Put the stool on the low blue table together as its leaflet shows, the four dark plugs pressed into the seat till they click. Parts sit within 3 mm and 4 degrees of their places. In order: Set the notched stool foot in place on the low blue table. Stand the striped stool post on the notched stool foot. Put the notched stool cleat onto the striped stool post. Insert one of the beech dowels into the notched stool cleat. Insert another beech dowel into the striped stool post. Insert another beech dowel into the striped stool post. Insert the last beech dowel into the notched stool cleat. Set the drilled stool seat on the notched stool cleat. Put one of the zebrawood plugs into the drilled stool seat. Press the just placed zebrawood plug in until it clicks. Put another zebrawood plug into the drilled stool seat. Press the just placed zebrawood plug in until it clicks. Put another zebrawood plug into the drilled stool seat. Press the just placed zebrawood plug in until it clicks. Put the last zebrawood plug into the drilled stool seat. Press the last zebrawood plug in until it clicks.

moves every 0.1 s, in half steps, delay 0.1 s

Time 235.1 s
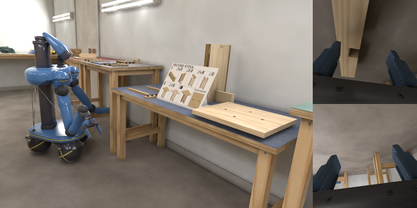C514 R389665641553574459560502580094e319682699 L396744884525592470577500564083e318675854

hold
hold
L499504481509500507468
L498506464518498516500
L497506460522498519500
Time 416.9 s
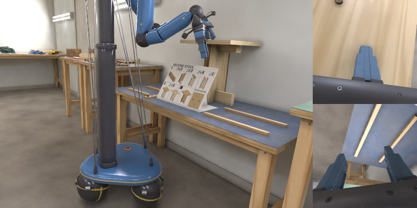C514 R562508549528595487534503594067e478486584 L593480644547574452428501431000e493468675

L496504500503500504528
L496498500
L489476504
L478452505499504497500
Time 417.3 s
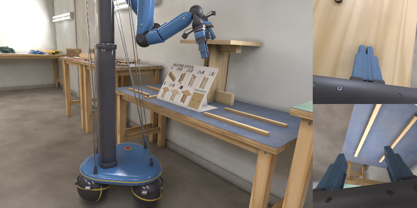C514 R562508549528595487534503594067e478486584 L592478644546575453428500431016e493468675

L447448490500512487500
L417458470500520478500
L398476463501524476500
L391492464502526479500
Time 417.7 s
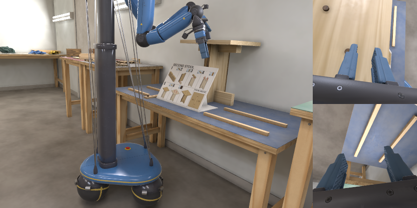C514 R562508549528595487534503594067e478486584 L576469640549569447420511441028e482475675

L389512468502524483500
L391530473503520486500
L398548485503516490500
L403562493502514496500
